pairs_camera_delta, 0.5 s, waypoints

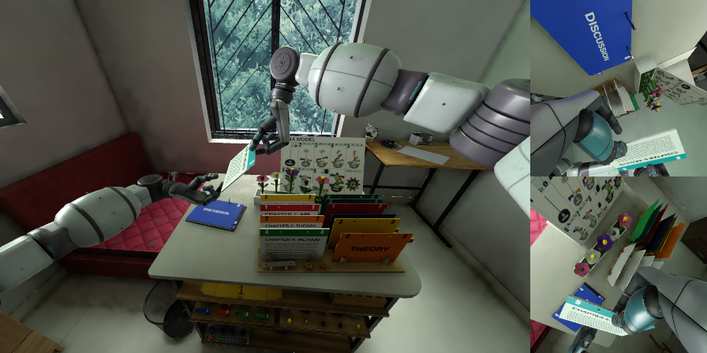R -31 -92 593, -77 56 29, 63 74 23, 0, tips 21 49 153, 25 67 155, 9 55 79. L -175 18 651, 82 -49 -29, -56 -79 -24, 6, tips 21 -39 153, 24 -77 155, 9 -54 93. Base. Head 0 32. Camera 572, 0 -85 -53

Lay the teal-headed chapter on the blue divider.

R: position x=+0 y=+0 z=+0 rotation rx=+0.0 ry=-0.1 rz=+0.0 thumb thumb_x=+2 thumb_y=+15 thumb_z=-5 index index_x=+2 index_y=-15 index_z=-6 middle middle_x=+0 middle_y=+0 middle_z=+0 | L: position x=+29 y=-23 z=-5 rotation rx=+0.0 ry=+2.1 rz=+0.5 grip=-1 thumb thumb_x=+0 thumb_y=+0 thumb_z=+0 index index_x=+0 index_y=+0 index_z=+0 middle middle_x=+0 middle_y=+0 middle_z=-1 | base forward=+0 left=+0 turn_left=+0.0 | head pan=-0.1 tilt=+0.2
